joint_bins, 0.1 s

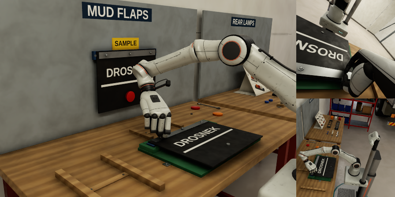R joints -6 50 61 -27 127 163, 622 111 44, 0 0 -100, -92 40 0, 0, tips 24 51 155, 26 79 157, 9 64 89, -14 61 80, -31 59 73. Torso joints 508. Base. Camera -71 893 460, 68 -70 -23, -72 -70 1

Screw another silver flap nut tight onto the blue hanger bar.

125 129 126 118 133 113 0 127 125 130 127 131 130 128 128 128 128 128 128 128 128 128 128 128 128 128
